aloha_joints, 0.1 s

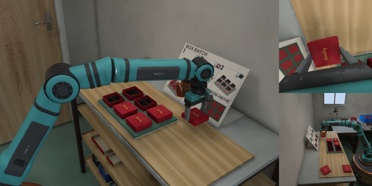R joints 5 28 68 0 84 -108, 929 -72 82, 0 0 -100, -97 -24 0, 87. Camera 348 -932 780, 30 81 -50, 94 -34 0
[0.082, 0.485, 1.193, -0.001, 1.461, -1.893, 0.79]

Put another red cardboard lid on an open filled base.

[0.028, 0.417, 1.245, -0.001, 1.478, -1.838, 0.78]
